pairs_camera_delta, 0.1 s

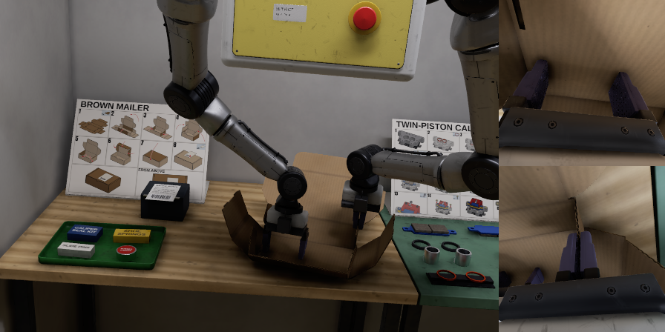R 282 143 1409, -2 89 46, 96 14 -23, 3. L 87 210 1374, -10 97 21, 96 14 -24, 80. Base. Camera 664, 6 -94 -33

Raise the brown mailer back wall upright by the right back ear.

R: position x=-13 y=+21 z=-30 rotation rx=-0.6 ry=-1.3 rz=-0.1 grip=+1 | L: position x=-4 y=+9 z=+2 rotation rx=-0.5 ry=-0.9 rz=-0.2 grip=+1 | base forward=+0 left=+0 turn_left=+0.0
